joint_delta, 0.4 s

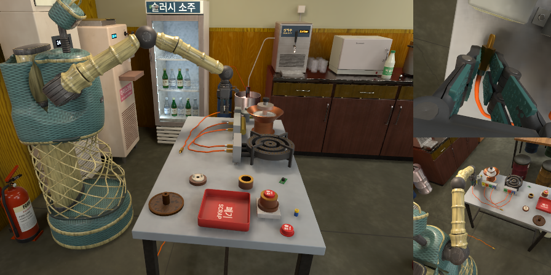R joints 123 -14 0 62 10 -61 17, 942 -32 868, -1 0 -100, -16 -99 0, 15. Torso joints 508. Camera 749 -1649 1448, 5 90 -43, 100 -5 0

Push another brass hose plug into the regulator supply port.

R491499499493499505500485
